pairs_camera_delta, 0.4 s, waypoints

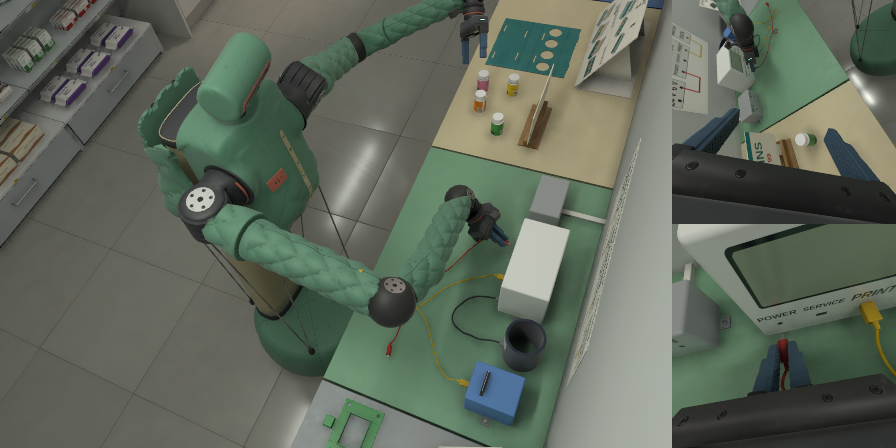R 512 50 1798, 72 59 38, -42 80 -43, 12. L 450 -542 1904, 3 99 11, -24 -10 97, 110. Base. Camera 1649, -16 -54 -83

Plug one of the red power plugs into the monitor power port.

R: position x=+6 y=+4 z=+1 rotation rx=+0.1 ry=+0.1 rz=+0.0 grip=-12 | L: position x=+1 y=+0 z=+1 rotation rx=+0.0 ry=+0.2 rz=+0.0 | base forward=+0 left=+1 turn_left=+0.0
